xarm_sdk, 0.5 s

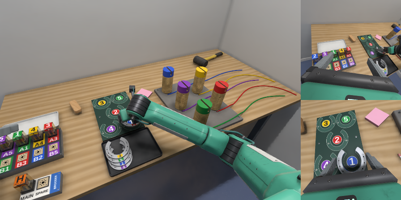R 673 -120 848, 59 5 -81, 9 -100 0, 94. L 561 287 1054, 73 -35 -59, -39 -92 6, 110. Camera 134 -27 1416, 71 -25 -65, -33 -94 0
right.set_servo_cartesian([673.1, -119.8, 847.7, 179.9, -36.3, 5.2])
right.set_gripper_position(726)
left.set_servo_cartesian([561.2, 286.5, 1054.1, 174.2, -53.6, -18.2])
left.set_gripper_position(850)

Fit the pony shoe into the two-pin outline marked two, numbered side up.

right.set_servo_cartesian([729.2, -86.2, 866.8, 180.0, -36.3, 5.1])
right.set_gripper_position(657)
left.set_servo_cartesian([561.4, 286.7, 1053.9, 174.4, -53.7, -18.3])
